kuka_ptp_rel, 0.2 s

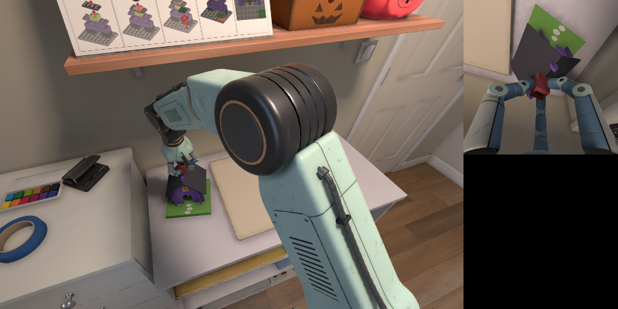R joints -20 29 85 -12 48 -49, 558 182 181, 20 -3 -98, 23 97 1, 26, tips 0 -19 146, 18 11 146, -19 11 146. Torso joints 258. Base. Camera 50 182 709, 67 -24 -70, -34 -94 0

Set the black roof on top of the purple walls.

PTP_REL {A1 0.04, A2 0.03, A3 -0.08, A4 0.04, A5 0.05, A6 -0.07}
GRIP(33.8)
SET_thumb({thumb_x 0.0, thumb_y -5.4, thumb_z 0.4})
SET_index({index_x 5.1, index_y 2.4, index_z 0.5})
SET_middle({middle_x -5.2, middle_y 2.5, middle_z 0.4})
